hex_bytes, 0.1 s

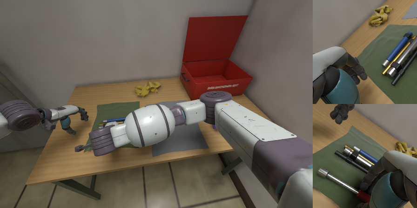R -221 599 325, -1 100 4, -15 -4 99, 29, tips 21 33 153, 30 82 155, 6 83 155. L -415 537 379, 1 100 4, -25 4 -97, 67, tips 21 -14 153, 30 -102 155, 6 -102 155. Base. Head -12 45. Camera 1421, 0 71 71, 100 0 0

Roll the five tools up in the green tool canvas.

800800800800800800D6F8008447F37F37E27F38007EF7F38008008008008008006E5800800800800800800800800800800800800800800
